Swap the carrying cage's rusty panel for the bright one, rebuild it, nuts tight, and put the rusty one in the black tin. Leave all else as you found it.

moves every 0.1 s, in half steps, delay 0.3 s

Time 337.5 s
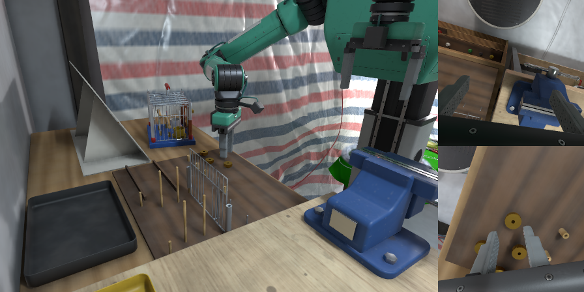C523 R505580435500600500460500408034e497527528 L578526390500600500559500420110e614482305

R447448567503528501500
R445452568502528499500
R443452567500528500500
R445452568500528500500
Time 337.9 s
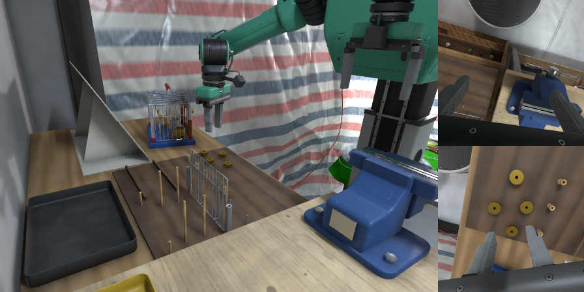C523 R495566448499600500445499417040e496516541 L578526390500600500559500420110e614482305

R445452568500528500500
R445452568500528500500
R445452568503528501500
R445452568503528501500
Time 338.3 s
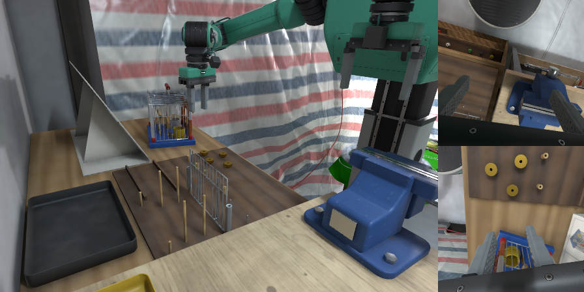C523 R482555463500600500428500431040e499503555 L578526390500600500559500420110e614482305

R447454565500526500500
R445454568500526500500
R445452568501528502500
R452462562501526502500
